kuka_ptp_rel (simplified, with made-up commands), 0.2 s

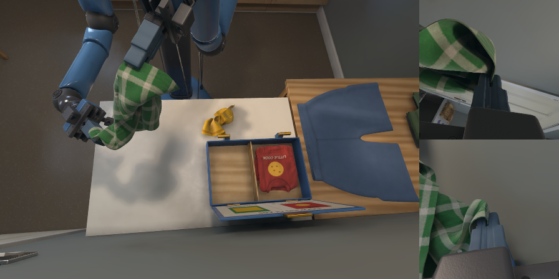R joints 12 0 98 113 -55 -78, 579 -148 457, 67 63 40, 74 -60 -30, 2. L joints -26 23 145 5 -93 89, 515 -19 651, 83 -50 -25, 21 -13 97, 3. Torso joints 837. Base. Camera 751 64 947, -31 9 -95, 6 100 7

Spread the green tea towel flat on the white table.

R: PTP_REL {A1 1.89, A2 0.18, A3 4.46, A4 -9.76, A5 -0.91, A6 12.14}
R: GRIP(0.0)
L: PTP_REL {A1 0.71, A2 -1.00, A3 0.23, A4 0.69, A5 0.09, A6 -0.65}
L: GRIP(0.3)
